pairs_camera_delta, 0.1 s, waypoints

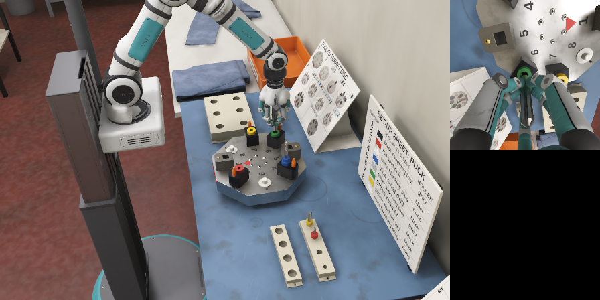R 179 -107 1680, 6 77 64, -56 -50 66, 18, tips 0 -15 146, 16 -5 147, 11 14 147, -11 14 147, -15 -5 147. Base. Camera 1192, -6 -77 -64

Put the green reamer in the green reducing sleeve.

position x=+0 y=+0 z=+0 rotation rx=+0.0 ry=+0.1 rz=-0.1 grip=-15 thumb thumb_x=+0 thumb_y=+10 thumb_z=-5 index index_x=-16 index_y=+5 index_z=-10 middle middle_x=-15 middle_y=-12 middle_z=-11 ring ring_x=+15 ring_y=-13 ring_z=-11 little little_x=+17 little_y=+5 little_z=-10 | base forward=+0 left=-1 turn_left=+0.0
